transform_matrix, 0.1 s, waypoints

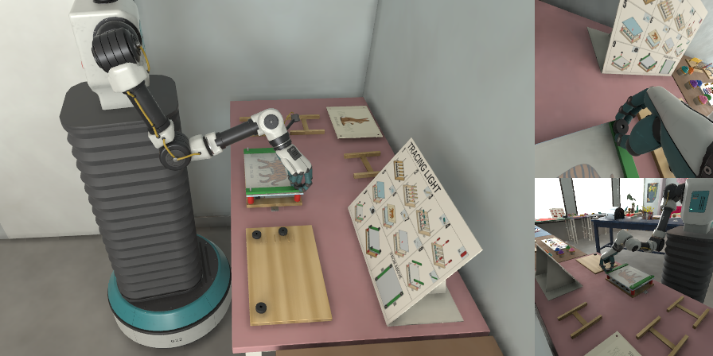R 480 -342 77, 0 0 -100, 59 -81 0, 17, tips 11 31 124, 24 62 125, 7 64 125, -10 41 58, -21 41 52. Base. Camera 143 -1299 906, 19 76 -62, 97 -24 1
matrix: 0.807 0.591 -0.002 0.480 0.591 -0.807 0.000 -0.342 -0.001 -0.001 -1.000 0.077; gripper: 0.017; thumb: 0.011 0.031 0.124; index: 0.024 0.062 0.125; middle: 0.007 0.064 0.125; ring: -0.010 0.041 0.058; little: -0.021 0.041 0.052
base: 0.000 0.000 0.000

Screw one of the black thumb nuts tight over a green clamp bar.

matrix: 0.959 0.284 -0.003 0.479 0.284 -0.959 0.002 -0.342 -0.002 -0.003 -1.000 0.078; gripper: 0.003; thumb: 0.021 0.057 0.114; index: 0.022 0.050 0.121; middle: 0.006 0.051 0.121; ring: -0.010 0.042 0.057; little: -0.021 0.041 0.051
base: 0.000 0.000 -0.001
